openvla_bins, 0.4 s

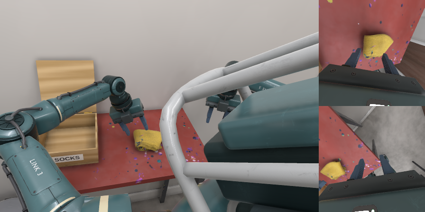R 214 57 819, -11 80 59, 97 23 -12, 45. L -85 87 808, 29 73 62, 95 -29 -10, 62. Base. Camera 631, 11 -80 -58

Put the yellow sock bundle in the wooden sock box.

128 128 128 128 128 128 104 142 128 129 134 202 214 144 128 128 128
